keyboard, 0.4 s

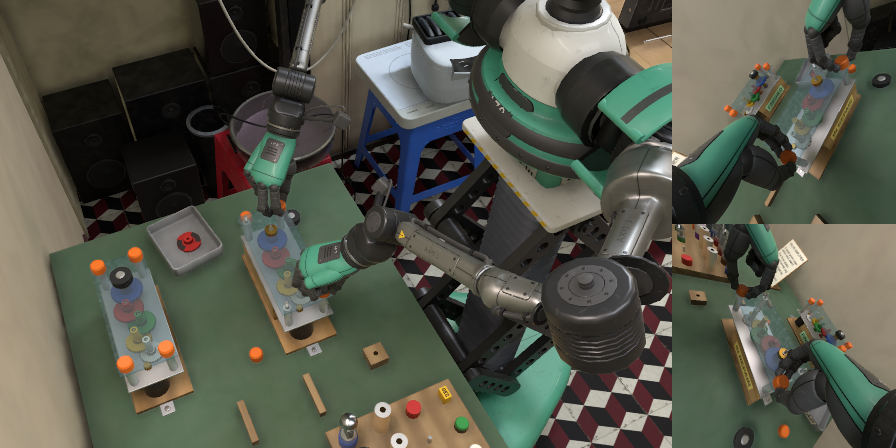R -106 943 821, 1 100 -1, -44 -1 -90, 14, tips 12 33 124, 24 60 125, 6 63 125, -10 43 56, -22 42 51. L -23 943 634, 1 100 0, 99 -1 -11, 14, tips 17 -33 124, 23 -63 125, 5 -60 124, -10 -43 56, -22 -42 51. Base. Camera 1085, 0 77 63, 100 0 0

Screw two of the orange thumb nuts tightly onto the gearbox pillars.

R> x14 thumb 2 0 0 L> e23 x13 thumb -3 9 4 index 1 -5 3 middle 1 -6 2
